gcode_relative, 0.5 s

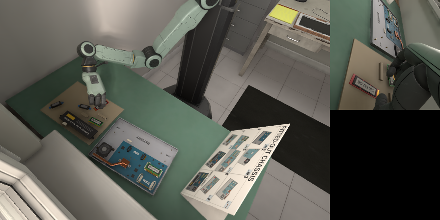R 654 -252 44, 32 -8 -94, 44 89 7, 26, tips 22 25 130, 22 88 131, 8 52 89, -13 48 80. Base. Camera 991 291 836, -52 -24 -82, -51 86 7

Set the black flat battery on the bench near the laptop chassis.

G91 G1 X56.9 Y-2.3 Z5.5 A8.1 B17.4 C-26.3 S33.2
M100 (thumb) -1.0 -2.3 2.5
M100 (index) -0.3 1.5 1.5
